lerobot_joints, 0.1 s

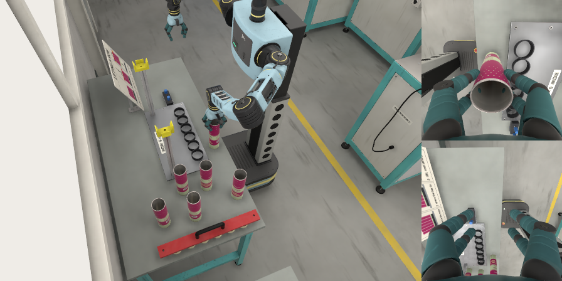R joints 71 107 -73 129 -86 86 22, 314 -417 1072, 0 0 -100, -100 0 0, 59, tips 19 -38 131, 19 38 131, -19 38 131, -19 -38 131. L joints 94 46 -127 132 -113 63 91, 303 151 917, 0 0 -100, 100 0 0, 37, tips 19 27 130, 19 -27 131, -19 -27 131, -19 27 131. Torso joints 801. Base. Camera 653 1019 2079, -21 -55 -81, -94 35 0
{"right_j1.pos": 71.1, "right_j2.pos": 107.2, "right_j3.pos": -73.1, "right_j4.pos": 128.9, "right_j5.pos": -86.4, "right_j6.pos": 85.5, "right_j7.pos": 22.2, "right_grip.pos": 53, "right_thumb_x.pos": 18.6, "right_thumb_y.pos": -37.7, "right_thumb_z.pos": 131.1, "right_index_x.pos": 18.6, "right_index_y.pos": 37.8, "right_index_z.pos": 131.3, "right_middle_x.pos": -18.6, "right_middle_y.pos": 37.8, "right_middle_z.pos": 131.3, "right_ring_x.pos": -18.6, "right_ring_y.pos": -37.9, "right_ring_z.pos": 131.3, "left_j1.pos": 93.9, "left_j2.pos": 46.0, "left_j3.pos": -127.4, "left_j4.pos": 131.8, "left_j5.pos": -112.8, "left_j6.pos": 63.0, "left_j7.pos": 90.8, "left_grip.pos": 33, "left_thumb_x.pos": 18.9, "left_thumb_y.pos": 26.6, "left_thumb_z.pos": 130.2, "left_index_x.pos": 18.6, "left_index_y.pos": -26.9, "left_index_z.pos": 130.6, "left_middle_x.pos": -18.6, "left_middle_y.pos": -27.3, "left_middle_z.pos": 130.5, "left_ring_x.pos": -18.6, "left_ring_y.pos": 27.2, "left_ring_z.pos": 130.9, "t1.pos": 800.5, "forward.pos": 0.0, "left.pos": 0.0, "turn_left.pos": 0.0}

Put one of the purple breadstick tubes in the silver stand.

{"right_j1.pos": 71.1, "right_j2.pos": 107.3, "right_j3.pos": -73.1, "right_j4.pos": 128.9, "right_j5.pos": -86.4, "right_j6.pos": 85.5, "right_j7.pos": 22.2, "right_grip.pos": 53, "right_thumb_x.pos": 18.6, "right_thumb_y.pos": -37.6, "right_thumb_z.pos": 131.1, "right_index_x.pos": 18.6, "right_index_y.pos": 37.8, "right_index_z.pos": 131.3, "right_middle_x.pos": -18.6, "right_middle_y.pos": 37.8, "right_middle_z.pos": 131.3, "right_ring_x.pos": -18.6, "right_ring_y.pos": -38.3, "right_ring_z.pos": 130.8, "left_j1.pos": 96.4, "left_j2.pos": 47.3, "left_j3.pos": -125.8, "left_j4.pos": 134.2, "left_j5.pos": -109.6, "left_j6.pos": 65.1, "left_j7.pos": 90.2, "left_grip.pos": 20, "left_thumb_x.pos": 18.9, "left_thumb_y.pos": 8.6, "left_thumb_z.pos": 125.2, "left_index_x.pos": 18.6, "left_index_y.pos": 1.1, "left_index_z.pos": 120.6, "left_middle_x.pos": -18.6, "left_middle_y.pos": 0.7, "left_middle_z.pos": 120.5, "left_ring_x.pos": -18.6, "left_ring_y.pos": -1.8, "left_ring_z.pos": 119.9, "t1.pos": 800.6, "forward.pos": -0.1, "left.pos": 0.0, "turn_left.pos": 0.0}
